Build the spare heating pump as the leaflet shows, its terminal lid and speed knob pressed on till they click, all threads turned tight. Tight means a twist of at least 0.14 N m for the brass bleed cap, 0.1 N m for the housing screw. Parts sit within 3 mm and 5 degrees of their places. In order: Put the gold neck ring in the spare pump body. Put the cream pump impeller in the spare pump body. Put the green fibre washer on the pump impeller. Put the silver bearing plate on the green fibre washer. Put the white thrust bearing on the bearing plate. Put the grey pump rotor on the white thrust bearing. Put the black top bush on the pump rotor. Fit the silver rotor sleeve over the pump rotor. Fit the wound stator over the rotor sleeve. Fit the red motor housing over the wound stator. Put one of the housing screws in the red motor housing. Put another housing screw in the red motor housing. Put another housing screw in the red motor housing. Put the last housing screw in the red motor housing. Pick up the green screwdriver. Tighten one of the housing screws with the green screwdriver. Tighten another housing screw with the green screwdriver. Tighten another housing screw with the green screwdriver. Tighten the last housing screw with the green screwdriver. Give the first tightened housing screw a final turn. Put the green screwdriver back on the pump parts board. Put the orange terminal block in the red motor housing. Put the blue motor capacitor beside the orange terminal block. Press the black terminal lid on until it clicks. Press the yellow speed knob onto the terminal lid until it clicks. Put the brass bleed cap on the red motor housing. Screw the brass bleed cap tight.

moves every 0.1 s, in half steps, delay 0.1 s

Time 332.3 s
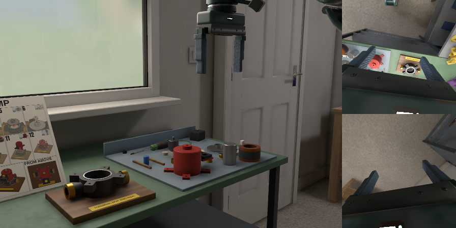C509 R698533537500600500400500503110e742501481 L527507443500600499423499436110e511463371

B533511572
B535512577
B536513580
B537513582
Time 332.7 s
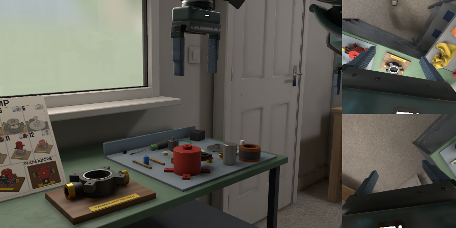C509 R659533554500600500402500482110e714501510 L512507427500600499439499421110e512463353

B538513584
B538513584
B538513583
B538513582
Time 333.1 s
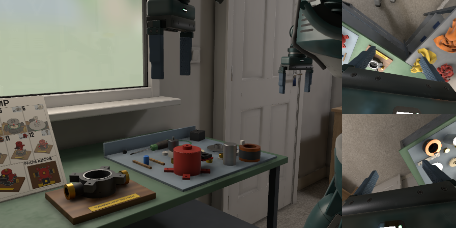C509 R611533564500600500409500458110e676501534 L499507405500600499460499408110e518463332

B537512580
B535512576
B532511572
B530510567
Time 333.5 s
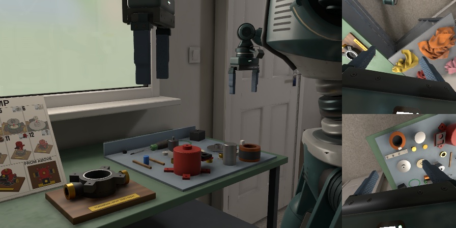C509 R564533562500600500421500438110e634501548 L493507381500600499483500401110e528463315

B528509561
B526508555
B522507548
B518505539
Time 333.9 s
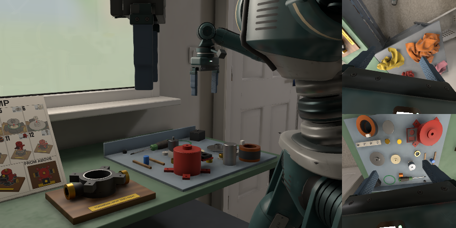C509 R528533553500600500434500425110e599501552 L492507361500600500501500400110e539463303

B514504531
B510503523
B506502514
hold
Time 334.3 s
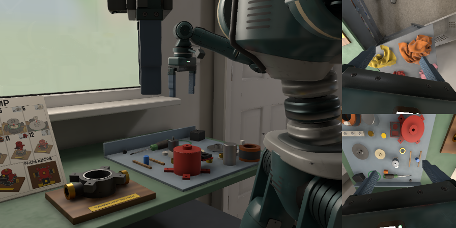C509 R510533545500600500442500419110e581501552 L493507351501600500511500401110e545463298

hold
R502504501500498500460 B500500500
R497528500500486500460
R496554499500474500460
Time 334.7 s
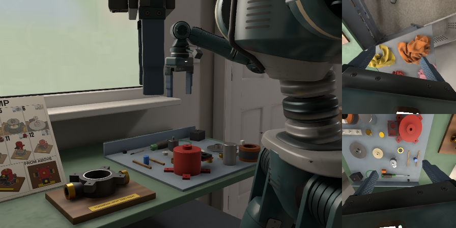C509 R509533544500600500443500418109e580501551 L494507350500600499512499401110e546463297

R497570500500466500460
R497574500500462500460
R496574502500460500465
R494574501502460501500e504518488
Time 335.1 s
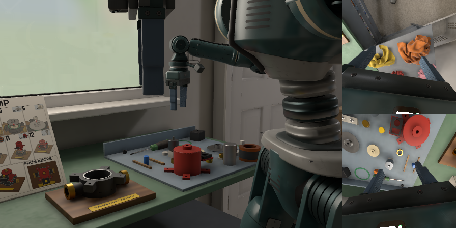C509 R508547544500600500463500407073e582502550 L493507350500600499512499401110e546463297

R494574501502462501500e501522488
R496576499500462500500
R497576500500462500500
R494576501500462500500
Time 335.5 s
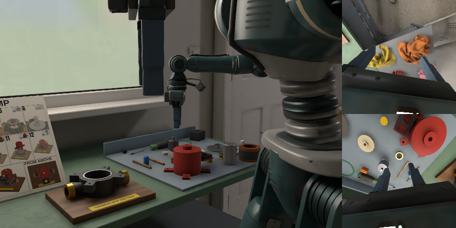C509 R507563544500600500492500400047e582504549 L493507350501600500512499401110e546463297

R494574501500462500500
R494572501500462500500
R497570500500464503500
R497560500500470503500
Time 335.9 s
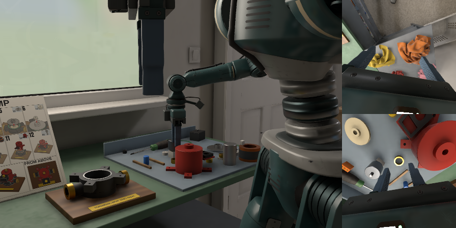C509 R506579544501600500520500402047e578505550 L493507350500600500512499401110e546463297

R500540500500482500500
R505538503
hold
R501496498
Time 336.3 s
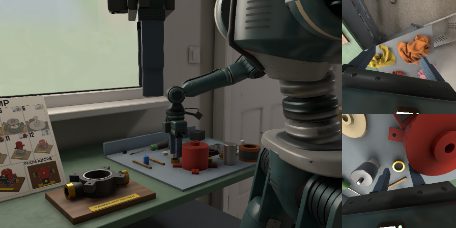C509 R506588545501600499534499406047e575506551 L493507350501600499512499401110e546463297

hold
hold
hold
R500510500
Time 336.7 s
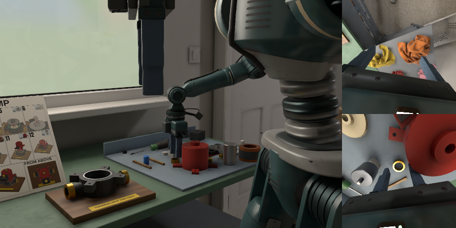C509 R506587544500600500534500406047e576506550 L493507350500600499512499401110e546463297

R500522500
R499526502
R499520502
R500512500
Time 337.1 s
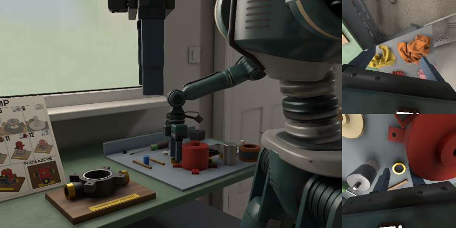C509 R506591544500600500534500406047e575507550 L493507350500600500512499401110e546463297

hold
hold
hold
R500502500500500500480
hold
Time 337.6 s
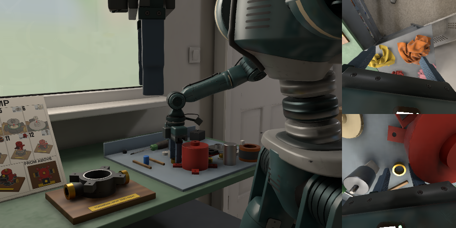C509 R506592544500600500534500406047e574508550 L493507350500600500512499401110e546463297

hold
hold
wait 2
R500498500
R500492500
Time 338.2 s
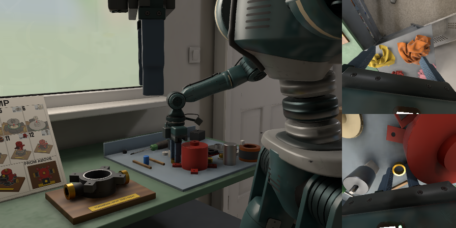C509 R506592544500600499534499406031e574508550 L493507350500600500512499401110e546463297

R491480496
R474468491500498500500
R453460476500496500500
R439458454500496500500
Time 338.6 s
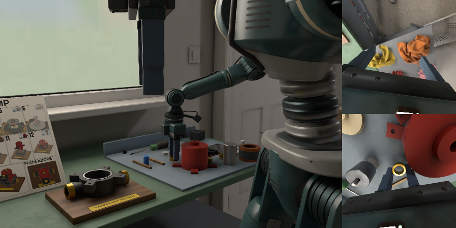C509 R503589543500600500535500406031e573507551 L493507350500600500512499401110e546463297

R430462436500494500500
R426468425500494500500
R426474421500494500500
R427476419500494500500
